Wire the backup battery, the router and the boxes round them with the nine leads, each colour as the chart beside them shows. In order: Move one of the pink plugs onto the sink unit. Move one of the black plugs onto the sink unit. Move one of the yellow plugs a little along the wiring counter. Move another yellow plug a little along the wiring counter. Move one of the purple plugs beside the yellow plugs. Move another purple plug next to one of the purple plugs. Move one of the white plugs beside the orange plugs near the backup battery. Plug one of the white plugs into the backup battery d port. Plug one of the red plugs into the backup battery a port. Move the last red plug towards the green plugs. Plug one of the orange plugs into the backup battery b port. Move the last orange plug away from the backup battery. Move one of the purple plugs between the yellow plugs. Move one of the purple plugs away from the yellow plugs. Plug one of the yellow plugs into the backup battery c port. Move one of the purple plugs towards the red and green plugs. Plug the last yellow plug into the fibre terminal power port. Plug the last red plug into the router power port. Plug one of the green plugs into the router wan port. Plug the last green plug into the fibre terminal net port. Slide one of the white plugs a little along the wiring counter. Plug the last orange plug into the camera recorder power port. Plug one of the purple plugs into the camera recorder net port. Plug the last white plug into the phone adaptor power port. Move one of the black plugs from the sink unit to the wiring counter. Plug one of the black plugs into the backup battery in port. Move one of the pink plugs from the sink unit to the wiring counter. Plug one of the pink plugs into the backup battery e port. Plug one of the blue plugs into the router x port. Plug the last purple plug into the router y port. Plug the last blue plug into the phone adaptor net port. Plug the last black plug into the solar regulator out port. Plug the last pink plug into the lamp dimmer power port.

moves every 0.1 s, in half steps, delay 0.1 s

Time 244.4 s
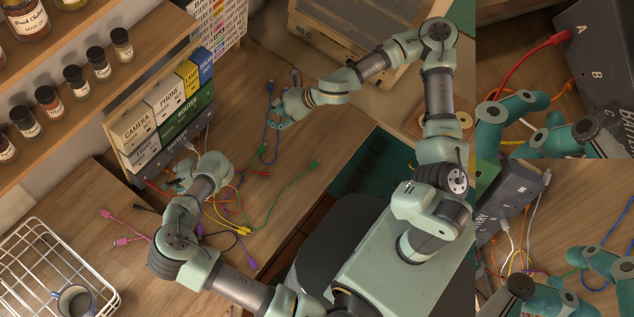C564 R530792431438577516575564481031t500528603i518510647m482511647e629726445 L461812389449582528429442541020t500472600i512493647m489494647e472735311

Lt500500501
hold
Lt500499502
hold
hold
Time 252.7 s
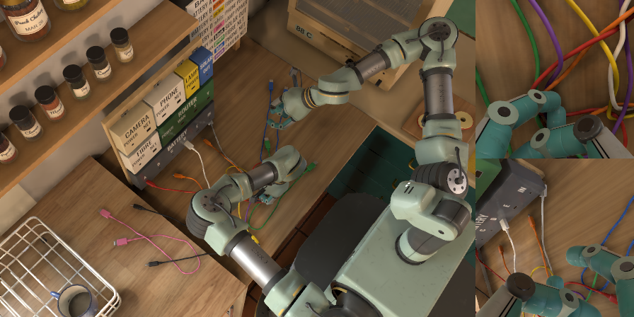C564 R529792431438577516575564481031t500528603i518510647m482511647e629726444 L526831384480598505405479524011t500472600i507502645m495499645e489750337

Lt500499502
hold
Lt500501498
hold
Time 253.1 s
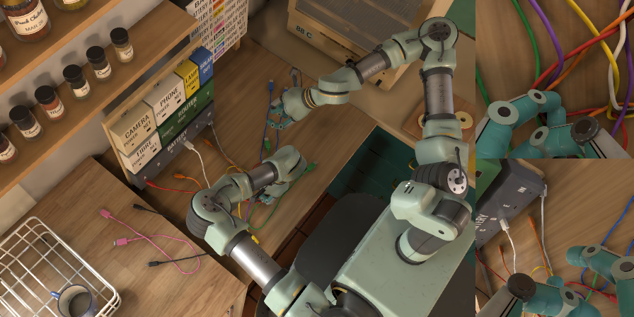C564 R529792431438577516575564481031t500528603i518510647m482511647e629726444 L526831384480598505405479524012t500472602i507502645m495499645e489750337

hold
hold
hold
Lt500500501
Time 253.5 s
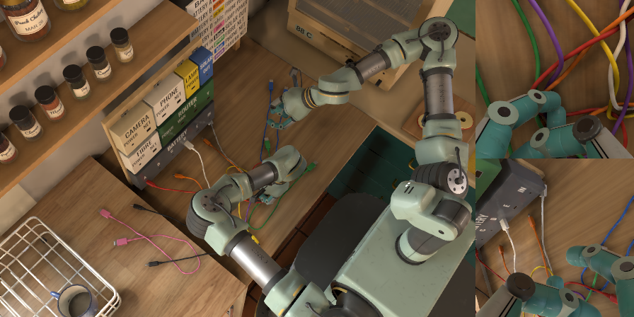C564 R529792431438577516575564481031t500528603i518510647m482511647e629726444 L526831384480598505405479524011t500473600i507502645m495499645e489750337

hold
Lt500499502
Lt500499502
hold
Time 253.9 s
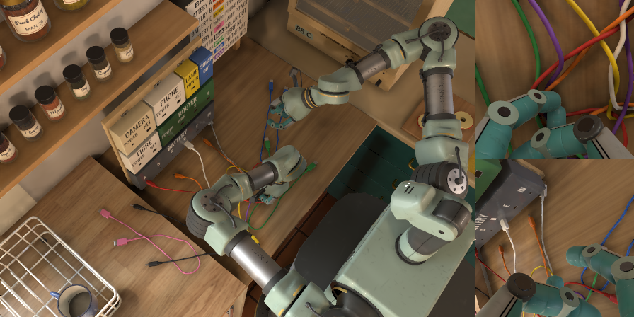C564 R530792431438577516575564481031t500528603i518510647m482511647e629726444 L526831384480598505405479524011t500472602i507502645m495499645e489750337

Lt500500498
hold
Lt500501498
hold
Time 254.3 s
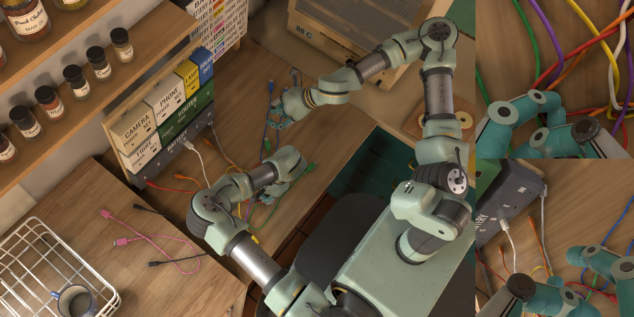C564 R530792431438577516575564481031t500528603i518510647m482511647e629726444 L526831384480598505405479524011t500472600i507502645m495499645e489750337

hold
Lt500500501
hold
Lt500499502
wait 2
Lt500500498
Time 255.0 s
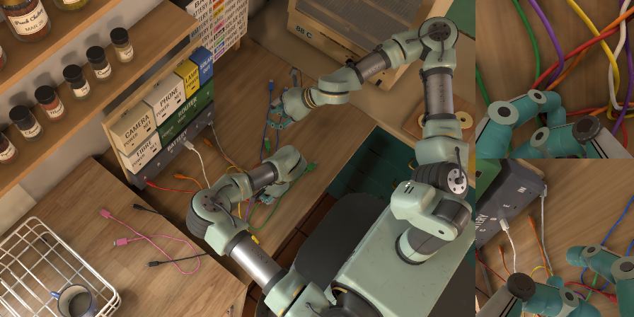C564 R529792431438577516575564481031t500528603i518510647m482511647e629726444 L526831384480598505405479524012t500472602i507502645m495499645e489750337

hold
Lt500501498
hold
hold
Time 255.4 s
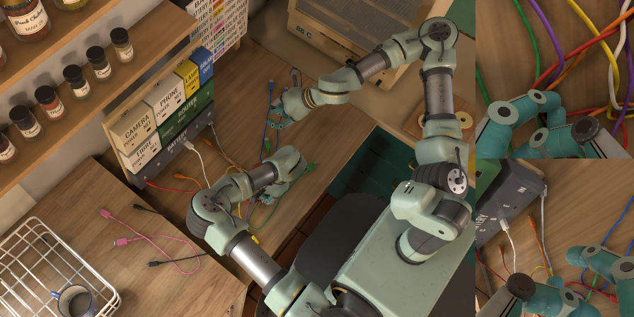C564 R530792431438577516575564481031t500528603i518510647m482511647e629726444 L526831384480598505405479524011t500472600i507502645m495499645e489750337

Lt500500501
hold
Lt500499502
Lt500499502
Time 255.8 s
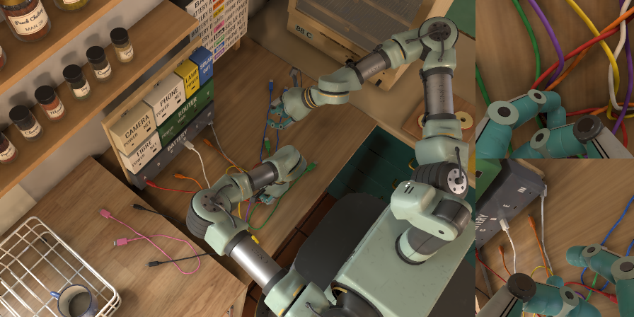C564 R530792431438577516575564481031t500528603i518510647m482511647e629726444 L526831384480598505405479524011t500472600i507502645m495499645e489750337

hold
Lt500501498
hold
Lt500501498
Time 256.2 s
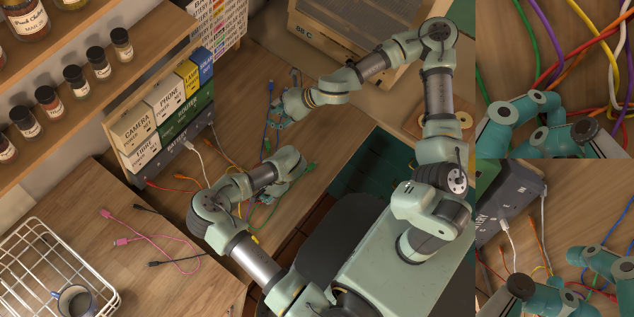C564 R530792431438577516575564481031t500528603i518510647m482511647e629726444 L526831384480598505405479524011t500472601i507502645m495499645e489750337

hold
hold
L497496497t500500501
L493494498
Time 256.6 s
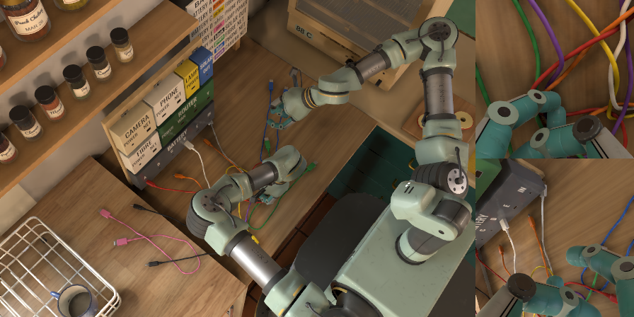C564 R529792431438577516575564481031t500528603i518510647m482511647e629726444 L526831384480598505405479524011t500472600i507502645m495499645e489750337

L485486497t500499502
L480474498t500499502
L480454498
L485436497t500500498
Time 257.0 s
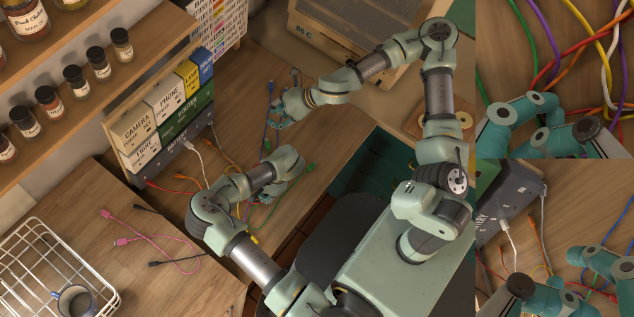C564 R530792431438577516575564481031t500528603i518510647m482511647e629726444 L524829384480598505405479524013t500472602i507498646m493496646e487748335

L479424497501504502500t500501497
L470420499502508506500t500501498
L443426501504516515500
L419438503508524522500
